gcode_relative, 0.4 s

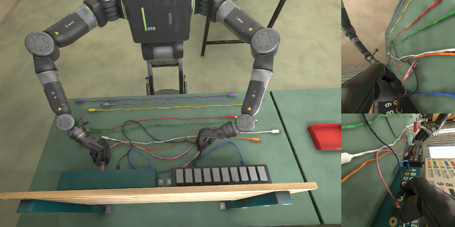R 631 -277 62, 72 1 -69, -1 100 1, 9, tips 15 30 124, 15 64 125, 6 43 74, -10 41 66, -21 39 60. L 588 152 62, 58 -43 -69, 57 82 -2, 0, tips 17 -41 126, 20 -53 126, 6 -45 63, -10 -43 56, -22 -42 51. Base. Camera 832 32 809, -50 -1 -87, 4 100 -3

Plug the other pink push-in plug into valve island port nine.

T1 G91 G1 X0.0 Y0.0 Z0.0 A0.0 B0.0 C0.0 S9.3
T2 G91 G1 X-0.1 Y-0.6 Z0.1 A0.1 B-0.4 C0.3 S0.0
